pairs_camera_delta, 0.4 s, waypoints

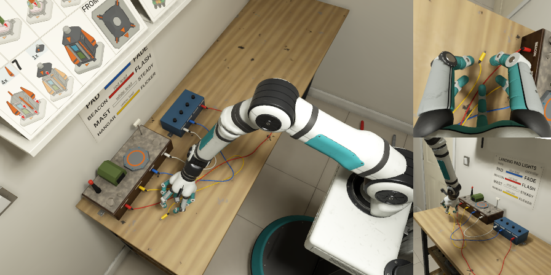R -129 247 1163, -42 73 53, -35 -67 65, 59, tips 0 -38 147, 35 -12 147, 22 30 147, -22 31 147, -36 -12 146. Base. Camera 1190, -4 -54 -84

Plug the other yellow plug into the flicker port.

position x=-6 y=+7 z=+3 rotation rx=-0.1 ry=+0.0 rz=+0.1 grip=-7 thumb thumb_x=+0 thumb_y=+5 thumb_z=+0 index index_x=-5 index_y=+1 index_z=+0 middle middle_x=-3 middle_y=-3 middle_z=+0 ring ring_x=+3 ring_y=-4 ring_z=+0 little little_x=+4 little_y=+1 little_z=+0 | base forward=+0 left=+0 turn_left=+0.0
